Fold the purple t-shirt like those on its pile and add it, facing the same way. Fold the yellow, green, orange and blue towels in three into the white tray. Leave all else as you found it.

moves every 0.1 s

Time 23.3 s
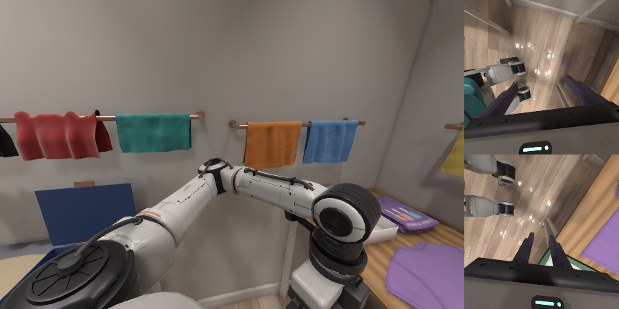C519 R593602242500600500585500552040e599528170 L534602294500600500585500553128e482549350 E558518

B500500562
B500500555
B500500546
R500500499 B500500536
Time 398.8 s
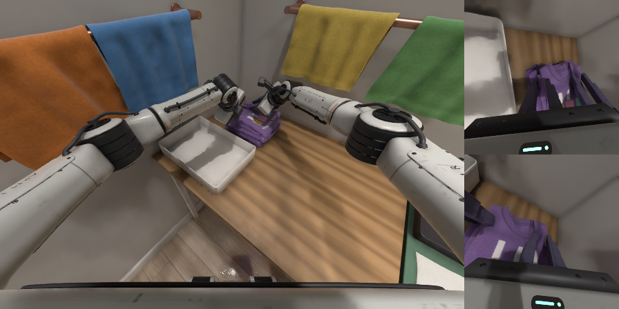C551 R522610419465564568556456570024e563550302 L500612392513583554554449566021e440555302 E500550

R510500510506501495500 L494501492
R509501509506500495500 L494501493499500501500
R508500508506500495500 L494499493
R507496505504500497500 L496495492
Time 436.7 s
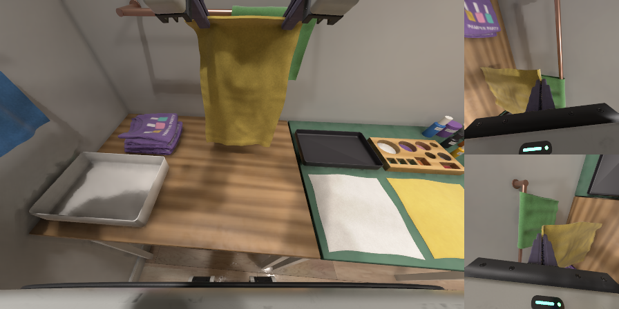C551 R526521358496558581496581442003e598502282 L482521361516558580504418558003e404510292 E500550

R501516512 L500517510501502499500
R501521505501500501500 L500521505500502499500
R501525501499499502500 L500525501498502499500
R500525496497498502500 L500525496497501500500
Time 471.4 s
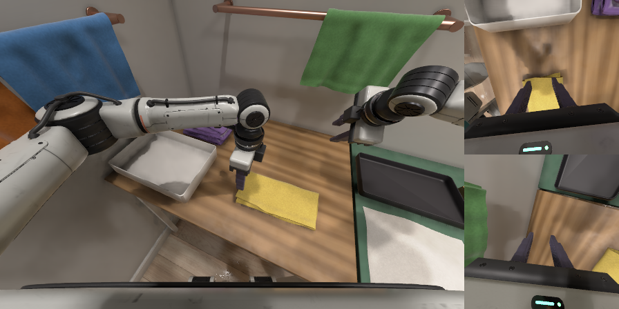C551 R582589348514582556480557421044e627534258 L506613317499600500537500593054e432545304 E500550

L517500498500505500500 B500500523
R500500499 L517500498500505500500 B500500523
R501500499 L516500497500504500500 B500500523
L516500497500504499500 B500500522
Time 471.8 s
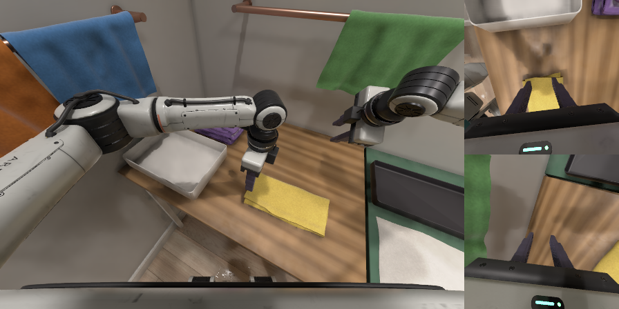C551 R583589347514582556480557421044e627534256 L514613316499600500544500590054e441544304 E500550

R501500500 L516500497500504499500 B500500521
R501500499 L515500497500504500500 B500500521
R502500499 L515500497501504500500 B500500520
R502500499 L514500497501504500500 B500500519
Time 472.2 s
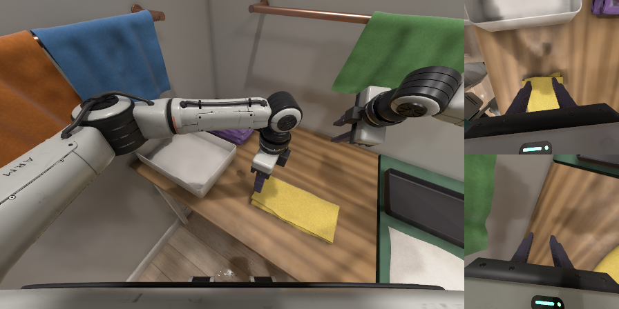C551 R583589347514582556480557421044e628534256 L521613314500600500550500587054e447544303 E500550

R502500499 L514500497500504500500 B500500518
R502500499 L513500497500504500500 B500500517
R502500499500501500500 L512500496500504500500 B500500516
R502500498 L512500496500503500500 B500500515
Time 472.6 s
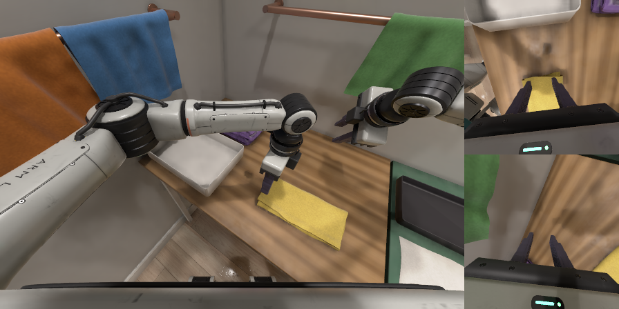C551 R584589346515582555479557421044e628534255 L527613313499600500555500584054e453544302 E500550

L511500497500503500500 B500500514
R502500499 L510500497500503499500 B500500513
R503500498 L509500497500503499500 B500500511
R503500498500501500500 L509500497500503500500 B500500509
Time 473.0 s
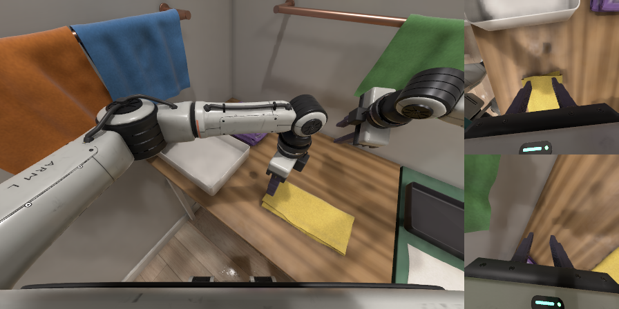C551 R585589346515582555479557421044e628534255 L531613311500600500559500581054e457545301 E500550

R503500498 L508500497500502500500 B500500508
R503500498 L507500497500502500500 B500500507
R502500498 L506500498 B500500506
R502500498500501500500 L504500498501501500500 B500500504
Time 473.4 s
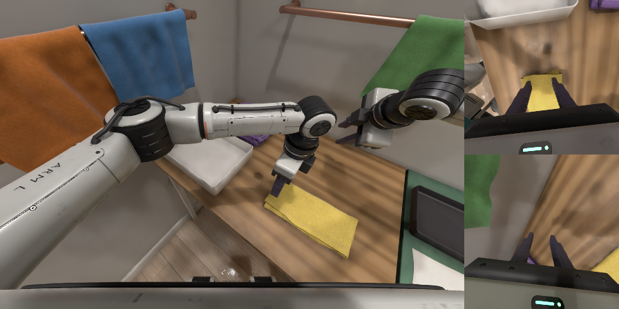C551 R586589345515582555478557421044e629534254 L534613310500600500561500580054e460545300 E500550

R503500498 L503500499 B500500503
R503500498 L503500499500501500500
R503500498 L503500499
R503500498500501500500 L502500499
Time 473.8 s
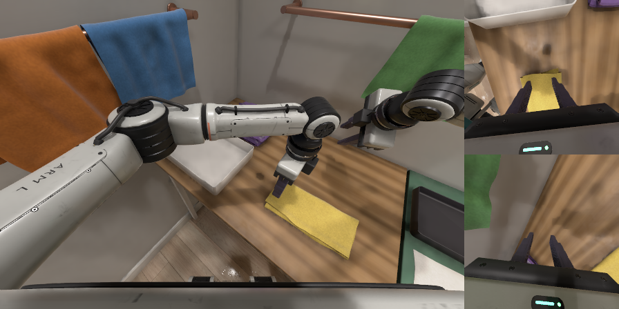C551 R588589344516582555477557421044e629534253 L535613310500600500562500579054e461545299 E500550

L501500499500501500500
hold
hold
L500504499
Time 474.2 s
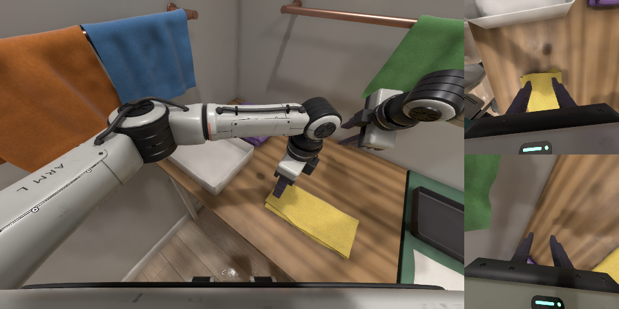C551 R588589344516582555477557421044e629534253 L536614309500600500562500578054e461545299 E500550

L501508499
L501511499
L501512498
L501512498500501499500
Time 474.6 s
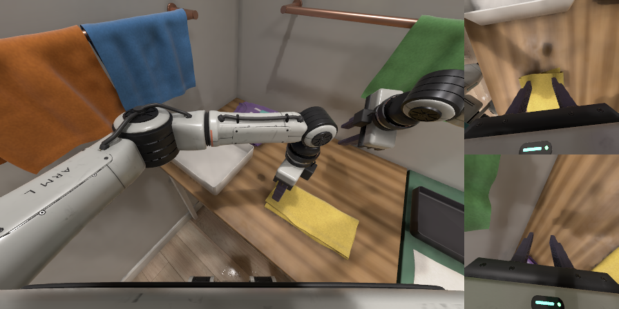C551 R588589344516582555477557421044e629534253 L536619309500600500562500578054e462547299 E500550

L501511499
L501511499
L501509499
L501505499
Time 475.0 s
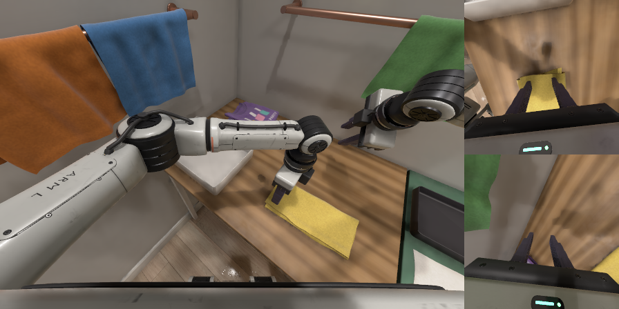C551 R588589344516582555477557421044e629534253 L536623308500600500563500578054e462550298 E500550

hold
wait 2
L500501500
L500502500
hold
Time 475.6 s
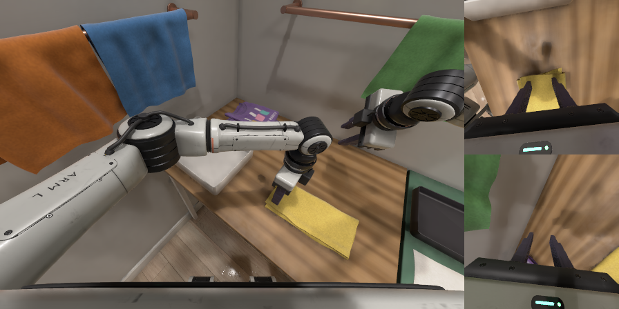C551 R588589344516582555477557421044e629534253 L536623308500600500563500578054e462550298 E500550

L500502500
L500502500
L500502500
L500502500
hold
L500503500
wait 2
L500502500500500500494
hold
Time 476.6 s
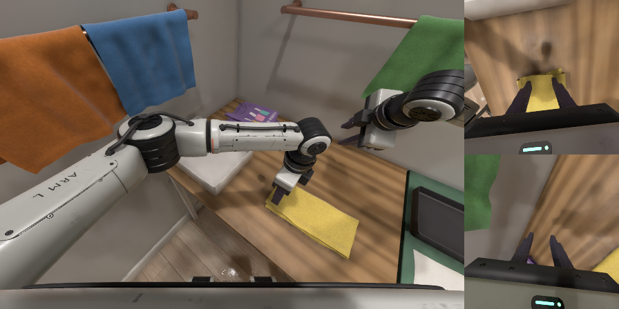C551 R588589344516582555477557421044e629534253 L536624308500600500563499578054e462550298 E500550

hold
hold
L500502500500500500495
hold
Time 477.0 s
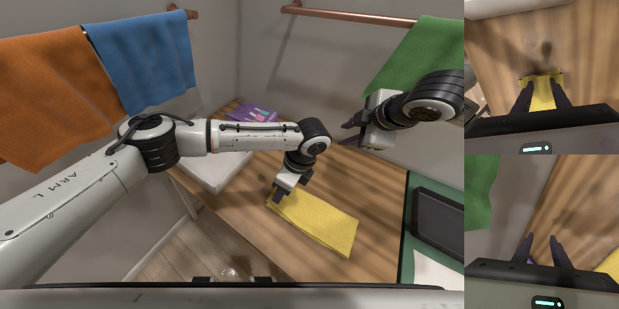C551 R588589344516582555477557421044e629534253 L537624308500600500563499578044e462550298 E500550

L500502500500500500494
hold
L500503500499500500495
hold
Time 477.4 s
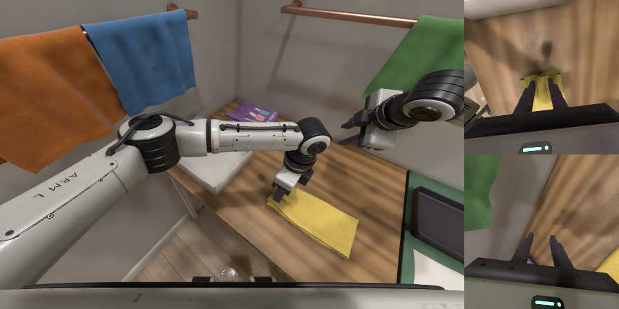C551 R588589344516582555477557421044e629534253 L537624308500600500563500578034e462550298 E500550

L500502500500500500495
hold
L499502500500500500494
hold
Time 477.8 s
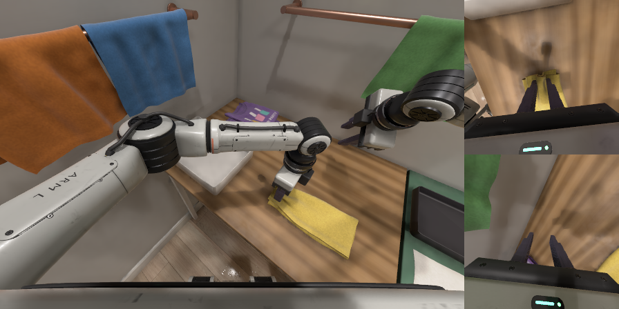C551 R588589344516582555477557421044e629534253 L537624308501600500563500578024e462550298 E500550

L500503501500500501493
hold
L499503500500500500493
hold
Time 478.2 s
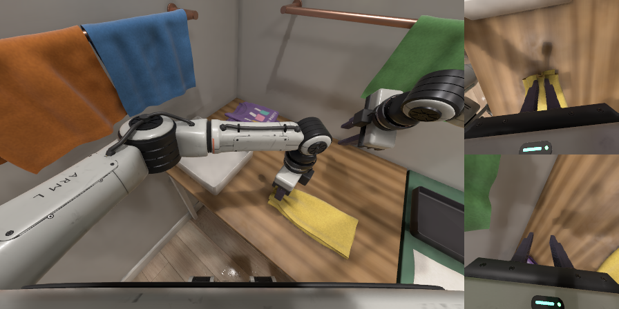C551 R588589344516582555477557421044e629534253 L537624308500600500563500578016e462550298 E500550

L499503501500500500492
L499503501500500500492
hold
hold
L499503501500500501493
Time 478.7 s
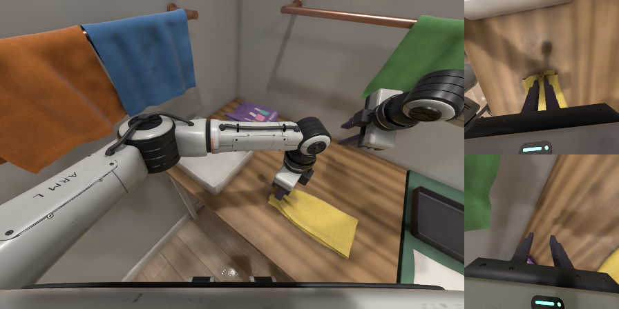C551 R588589344516582555477557421044e629534253 L537624308501600500563500577014e462550298 E500550

hold
hold
hold
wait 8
L498496502
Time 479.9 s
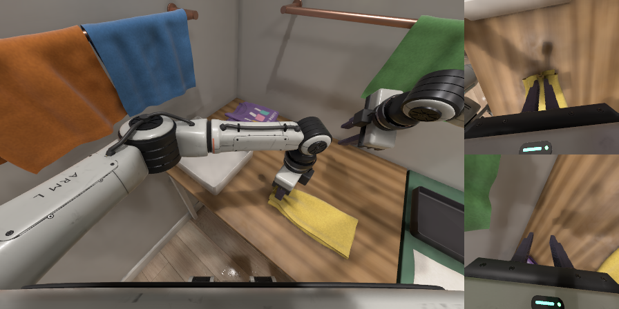C551 R588589344516582555477557421044e629534253 L537623308500600500563500577012e462550298 E500550

L496489503501499500500
L494486504
L494484505
L493484505501500502500
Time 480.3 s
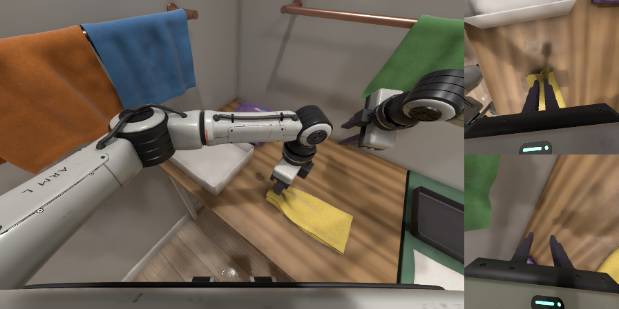C551 R588589344516582555477557421044e629534253 L534617310500600501563499578012e460547299 E500550

L491485506502500503500
L488485507502500503500
L487485508502500503500
L485487509502500503500
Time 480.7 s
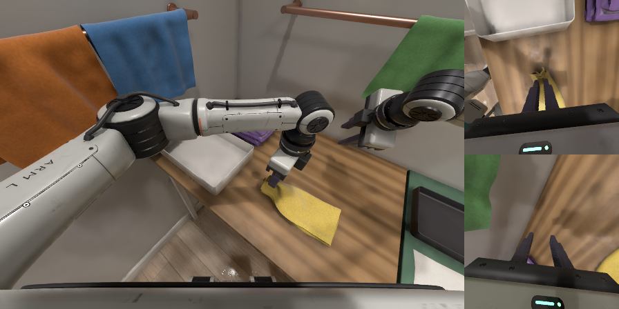C551 R588589344516582555477557421044e629534253 L529610313496600504563500578012e458543301 E500550

L485488509502500502500
L484488510502500502500
L484488511503500502500
L482489511503500503500
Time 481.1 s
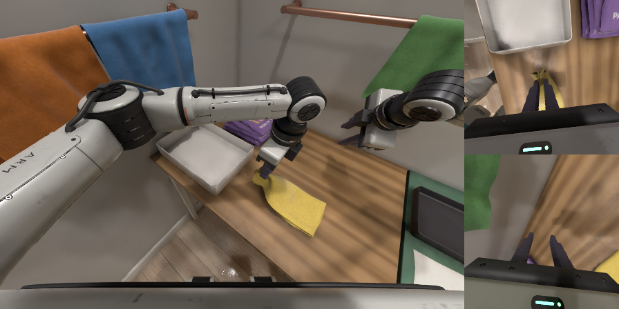C551 R588589344516582555477557421044e629534253 L522605318493599508563498578012e453540302 E500550

L481490511503500503500
L481490512503500502500e486489503
L480491513503500502500
L479493513503500502500
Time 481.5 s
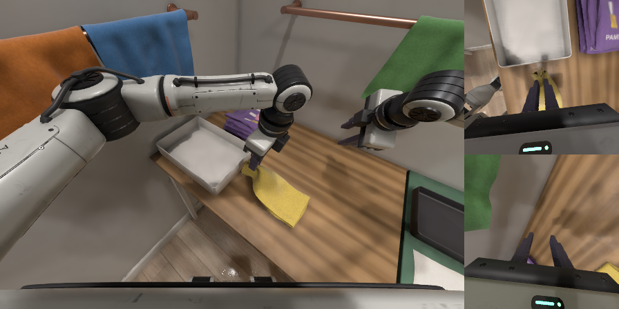C551 R588589344516582555477557421044e629534253 L513601323489599513563497577012e447536303 E500550

L479496514503500503500
L479498514503500503500
L480499514503500503500
L479499515504500504500
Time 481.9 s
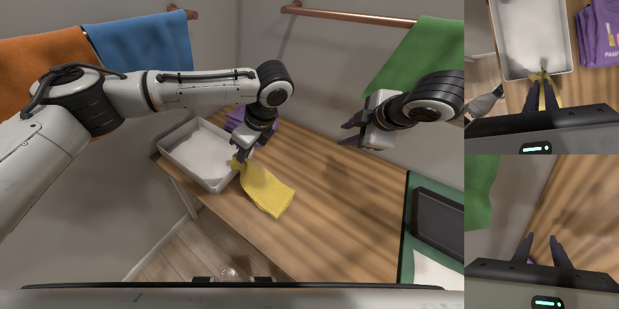C551 R588589344516582555477557421044e629535253 L504600330485597517563496577012e440535304 E500550

L479500515504500504500
L478500515504500504500
L478500515504500504500
L479500516504500504500
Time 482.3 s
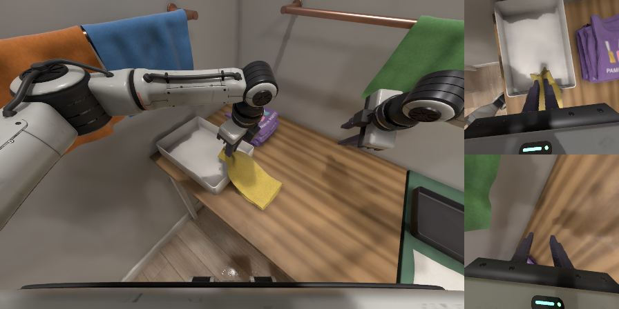C551 R588589344516582555477557421044e629535253 L494600337479595523564495577012e435533304 E500550

L479500516504500504500
L479500516504500504500
L479500515504500504500
L479500515504500504500e491494499
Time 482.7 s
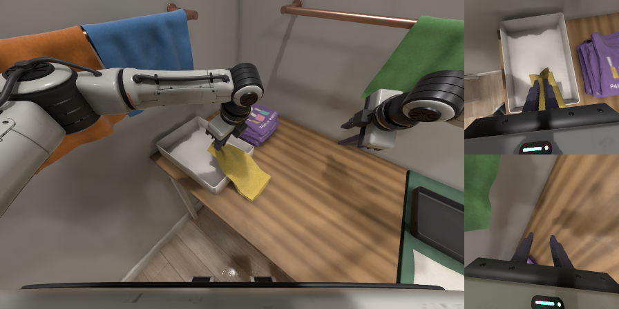C551 R588589344516582555477557421044e629535253 L485600343474593528564495577012e431533304 E500550

L480501515504500504500
L480502515503500505500
L480503515503500505500
L481504515503500504500
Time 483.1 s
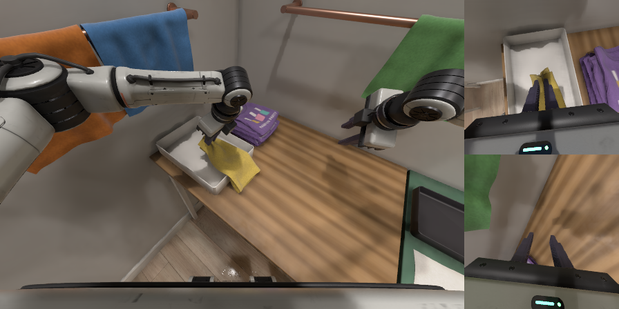C551 R588589344516582555477557421044e629534253 L476601350467589532564496576012e428531303 E500550

L481505515503500504500
L481505514503500505500
L483505514504500504500
L484506513504500504500
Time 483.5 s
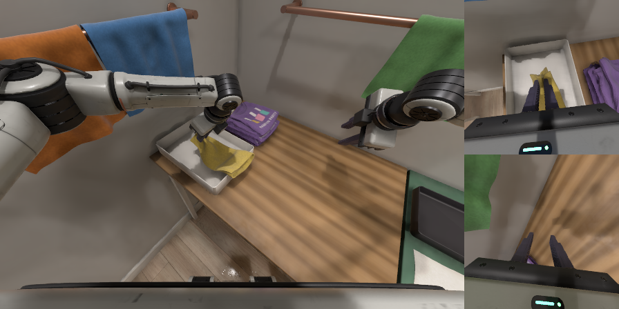C551 R588589344516582555477557421044e629534253 L467603357462585537564496576012e426532303 E500550

L483506513503500504500
L484505512502499504500
L485506512502499503500
L487507511502500503500
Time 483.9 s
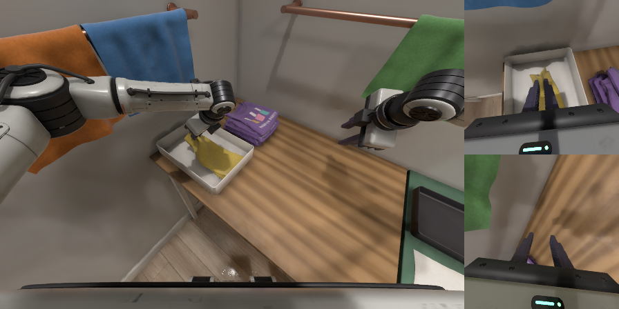C551 R588589344516582555477557421044e629534253 L460606362457581539564497577012e425534303 E500550

L487508511501500503500
L487509510501499503500
L488510510502499503500
L489510509502500503500
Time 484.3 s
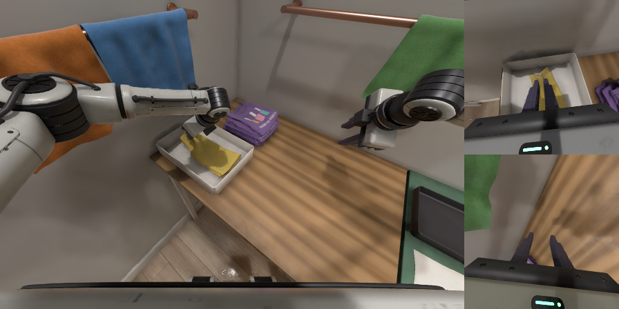C551 R588589344516582555477557421044e629534253 L456610366453579539563499578012e425536303 E500550

L490508508501500502500
L494505505
hold
L500500500500500501500
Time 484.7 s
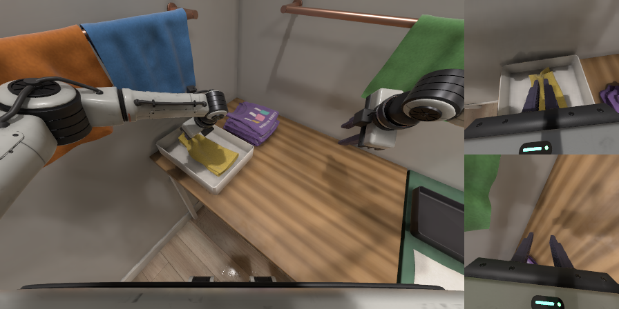C551 R588589344516582555477557421044e629534253 L453612369451578540563499578012e425538303 E500550

hold
hold
L499503500
L498507501
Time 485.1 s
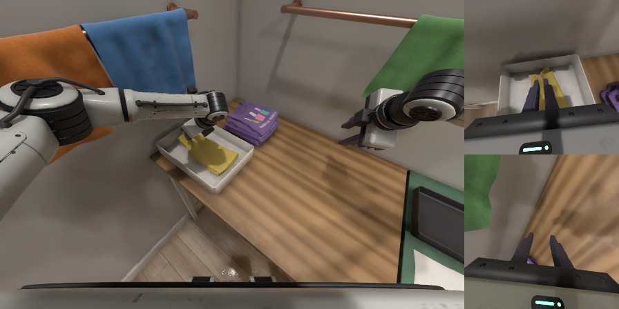C551 R588589344516582555477557421044e629534253 L453613369451577540563500578012e425538303 E500550

L496509502500500499500
L496509502e499500500
L497510502e501502500
L498510502
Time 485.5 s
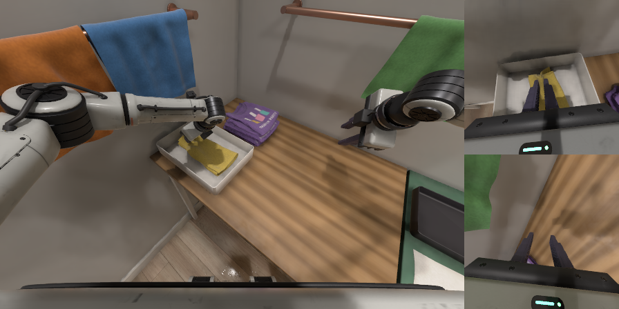C551 R588589344516582555477557421044e629534253 L451617370452578540563500578012e425540303 E500550

L497510501499500499500
L497508501
hold
hold
hold
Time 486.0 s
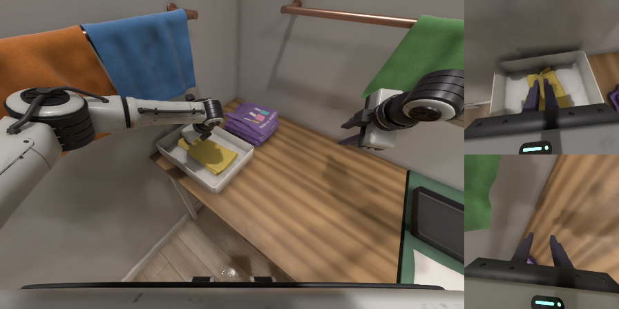C551 R588589344516582555477557421044e629534253 L450620370452579539563500578012e425541303 E500550

L499501500500500500510
L500501500500500500509
L500501500
hold
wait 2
